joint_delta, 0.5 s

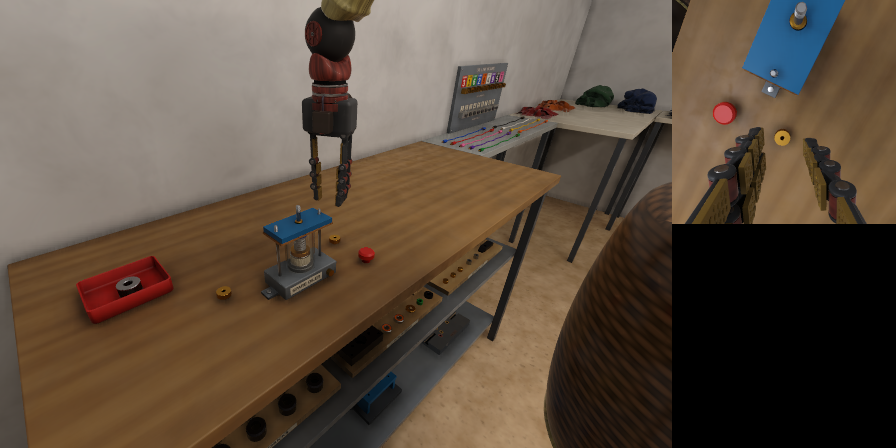R joints -21 27 38 78 0 37 -113, 603 216 140, 0 0 -100, 73 68 0, 38. Torso joints 376. Camera 52 501 409, 77 -42 -49, -47 -88 1

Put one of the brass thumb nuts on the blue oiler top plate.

R523592518448497438295500
